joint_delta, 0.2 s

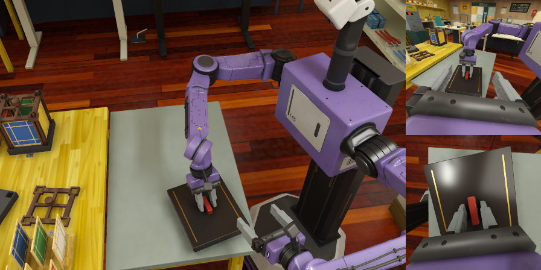R joints 96 17 80 85 82 77 -46, 514 53 59, 1 31 -95, 100 -2 0, 33. L joints 162 66 6 101 39 -85 93, 471 263 254, 6 -98 -19, -99 -4 -12, 94. Torso joints 682. Base. Camera 818 673 1090, -30 -63 -72, -90 43 0

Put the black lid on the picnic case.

R499499500498500500499512 B500500500
